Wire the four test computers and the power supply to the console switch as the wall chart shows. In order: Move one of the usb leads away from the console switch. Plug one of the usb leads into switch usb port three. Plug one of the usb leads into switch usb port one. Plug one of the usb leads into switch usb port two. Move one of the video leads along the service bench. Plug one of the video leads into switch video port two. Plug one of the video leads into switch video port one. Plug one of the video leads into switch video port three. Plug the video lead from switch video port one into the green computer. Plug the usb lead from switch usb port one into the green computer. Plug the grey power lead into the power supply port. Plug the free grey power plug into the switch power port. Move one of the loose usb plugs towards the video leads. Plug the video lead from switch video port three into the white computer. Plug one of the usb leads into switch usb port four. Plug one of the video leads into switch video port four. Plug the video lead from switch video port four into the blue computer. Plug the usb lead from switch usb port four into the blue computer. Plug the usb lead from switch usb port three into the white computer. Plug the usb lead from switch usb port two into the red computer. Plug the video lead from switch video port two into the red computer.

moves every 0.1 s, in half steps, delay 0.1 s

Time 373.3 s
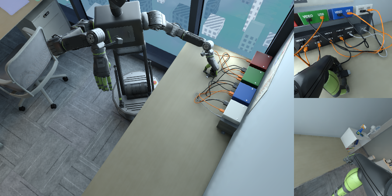C564 R435755399499600500509500400096t515488623i521606624m504606625r487607622l472604602e367741444 L584885474467586462423499564011t517472606i518435608m506457574r490460567l478461560e522847556

Lt500497500i500505500
Lt500497500i500505500
L498498502t500500499i500501499r500500499
Lt501498498i501503497m500500498r500500498l501500498
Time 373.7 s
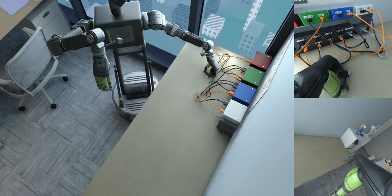C564 R434755399499600500509500400096t515488623i521606624m504606625r487607622l472604602e366741444 L584885474468587462423500564008t517471607i518439609m506457574r490460567l478461560e522847556

Lt501495497i501505496m500500497r500500497
Lm500500497r500500497l501500497
Lt500495499i501507498m500500497r500500497
L498494500t500494498i502509497m500500497r500500497l500500497
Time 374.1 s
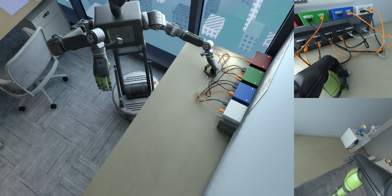C564 R434755399499600500509500400096t515488623i521606624m504606625r487607622l472604602e366741444 L584885474468587462423500564007t518469606i518438607m506457571r490460564l479461557e522847556

L498480500t501488494i503514493m500500497r500500497
L498460502500498500500t501483491i504518489m500500497r500500497l500500498
L501430514500486500500m500500497r500500497l500499498
L504404528500474500500t501482490i503519488m500500497l501499498
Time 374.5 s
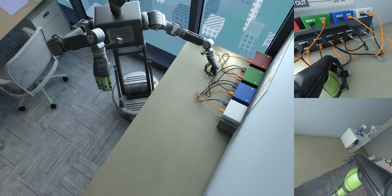C564 R434755399499600500509500400096t515488623i521606624m504606625r487607622l472604602e366741444 L584879475468587461422500562006t518469607i518439608m506457568r490460560l479461554e523846557

L507392542500460500500m500500497r500499498l500499498
L510388551500450500500r500499498l500499498
L512388555500446500500
L514392555500444500500m500499499r499499499l500499499
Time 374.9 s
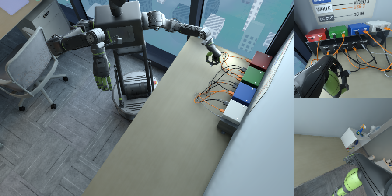C564 R434755399499600500509500400096t515488623i521606624m504606625r487607622l472604602e366741444 L587857484482587453406499535006t518469607i518439608m506457564r491459557l479459552e520843563

L524402552500440500500
L536414547500438500500
L549438538502438500500m500499499r500499499
L563458531502436500500
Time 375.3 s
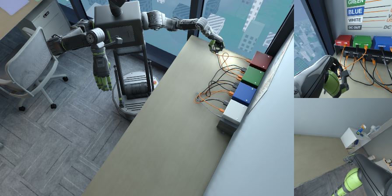C564 R434755399499600500509500400096t515488623i521606624m504606625r487607622l472604602e366741444 L594837495504586450400499491007t518469607i518439608m506456563r490459557l478458551e524842563

L576482524502436500500
L585502515502436498500
L593520509502438498500
L593528503502444500500
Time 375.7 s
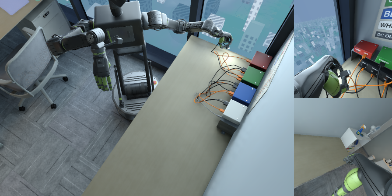C564 R434755399499600500509500400096t515488623i521606624m504606625r487607622l472604602e366741444 L612835500526586457416499446007t518469607i518439608m506455563r490458556l478458551e535839554

L588530499502452500500
L580530496502460498500e546476450
L567526491502468498500e541474457
L555522490502476500500
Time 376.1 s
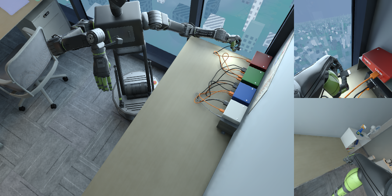C564 R434755399499600500509500400096t515488623i521606624m504606625r487607622l472604602e366741444 L632842499539587469438499421007t518469607i518439608m506455563r490458556l478458551e545836543

L537516491502488500500
L521510492500496500500
L510504495
hold
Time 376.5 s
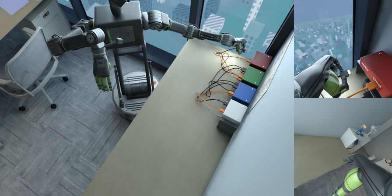C564 R434755399499600500509500400096t515488623i521606624m504606625r487607622l472604602e366741444 L639845497541587473445499416007t518469607i518439608m506455563r490458556l478458551e551832536

L500498500500500498500
hold
hold
hold
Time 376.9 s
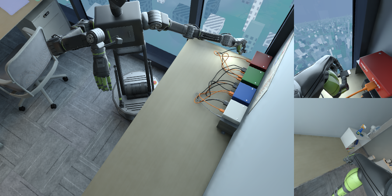C564 R434755399499600500509500400096t515488623i521606624m504606625r487607622l472604602e366741444 L640846497542587473445500416007t518469607i518439608m506455563r490458556l478458551e551832536

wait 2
L510500495
L525504486498502498500
L532506479496504496500
L530506479
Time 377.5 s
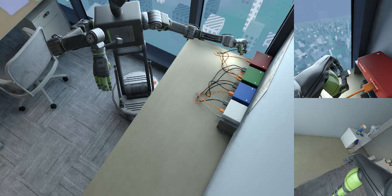C564 R434755399499600500509500400096t515488623i521606624m504606625r487607622l472604602e366741444 L643846495542586472445500417007t518469607i518439608m506455563r490458556l478458551e552831534

L525500484498502498500
L517496489498500498500
L511496493
L508496495
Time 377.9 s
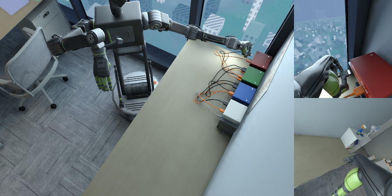C564 R434755399499600500509500400096t515488623i521606624m504606625r487607622l472604602e366741444 L649847491543585470444499417007t518469607i518439608m506455563r490458556l478458551e555829530

hold
L500496500
hold
hold
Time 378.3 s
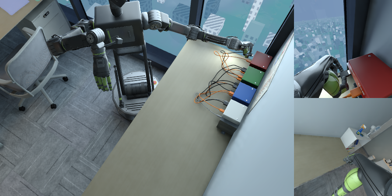C564 R434755399499600500509500400096t515488623i521606624m504606625r487607622l472604602e366741444 L650847490543585470444499417007t518469607i518439608m506455563r490458556l478458551e556828529

hold
L500498500
L504498500
L504496498t499482490i504520487r500499500
L504496498
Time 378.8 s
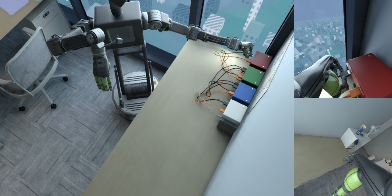C564 R434755399499600500509500400096t515488623i521606624m504606625r487607622l472604602e366741444 L651847490543585470444499417007t518469607i518439608m506455563r490458556l478458551e556827528

L504496498
hold
L502496498
hold
